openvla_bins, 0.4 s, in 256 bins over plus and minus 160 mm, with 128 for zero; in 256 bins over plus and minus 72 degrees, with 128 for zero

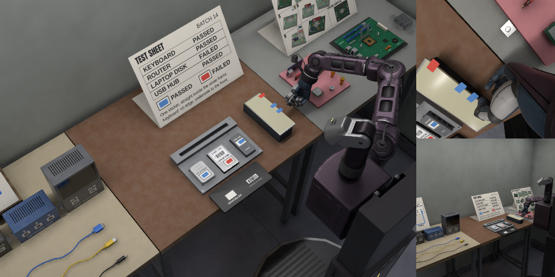R 292 -129 1988, -69 72 -4, 29 33 90, 9, tips 15 24 91, 14 55 92, 6 36 63, -8 34 55, -18 33 49. Base. Camera 2430, -2 -57 -82

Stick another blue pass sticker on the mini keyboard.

127 132 131 128 129 128 29 128 128 128 128 128 128 128 128 128 128 128 128 128 128 128 128 128 128
